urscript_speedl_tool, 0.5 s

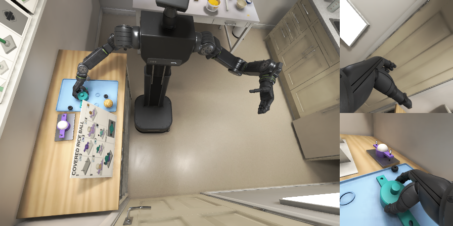R -471 1129 561, 27 88 -38, -81 0 -58, 61, tips 12 4 105, 20 77 105, 5 77 105, -8 33 53, -17 33 48. L 466 558 307, -85 2 -52, -51 -19 84, 81, tips 13 10 103, 18 -89 104, 3 -89 105, -11 -90 102, -24 -88 86. Base. Camera 1161, 14 92 38, 99 -15 0

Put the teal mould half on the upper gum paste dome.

speedl(in_tool([0.109, 0.062, -0.109, 0.02, -0.01, -0.03]), a=5) # right
rq_move(109) # right
set_thumb([0.000, 0.000, 0.000]) # right
set_index([0.000, 0.000, 0.000]) # right
set_middle([0.000, 0.000, 0.000]) # right
set_ring([0.000, 0.000, -0.006]) # right
set_little([-0.001, 0.002, -0.006]) # right
speedl(in_tool([0.000, 0.001, -0.001, 0.00, 0.00, 0.00]), a=5) # left
rq_move(0) # left
set_thumb([0.000, 0.000, 0.000]) # left
set_index([0.000, 0.000, 0.000]) # left
set_middle([0.000, 0.000, 0.000]) # left
set_ring([0.000, 0.000, 0.000]) # left
set_little([0.000, 0.000, 0.000]) # left
set_base([0.000, 0.000, 0.000])
